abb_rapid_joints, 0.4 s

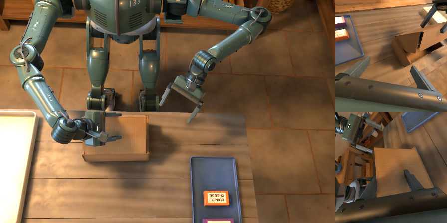R joints 90 14 -83 49 -45 87 -44, 537 15 170, -36 68 -64, 88 2 -47, 68. L joints 97 76 -92 127 -101 50 21, 466 221 155, 57 -40 -72, -58 -82 0, 110. Torso joints 304. Base. Camera 958 92 1176, -43 9 -90, 1 100 9
T_ROB_R: MoveAbsJ [89.6,13.7,-83.2,49.3,-45.3,87.3,-43.8], vmax, fine, tool0;
T_ROB_R: g_MoveTo 67.9;
T_ROB_L: MoveAbsJ [96.6,76.0,-92.1,127.0,-100.5,50.2,20.6], vmax, fine, tool0;
T_ROB_L: g_MoveTo 110.0;
Set_torso [304.4];
Set_base [0.0,0.0,0.0];

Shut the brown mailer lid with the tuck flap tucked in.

T_ROB_R: MoveAbsJ [89.5,13.1,-83.6,48.4,-45.4,88.1,-43.4], vmax, fine, tool0;
T_ROB_R: g_MoveTo 62.8;
T_ROB_L: MoveAbsJ [96.6,75.9,-92.1,126.9,-100.4,50.2,20.6], vmax, fine, tool0;
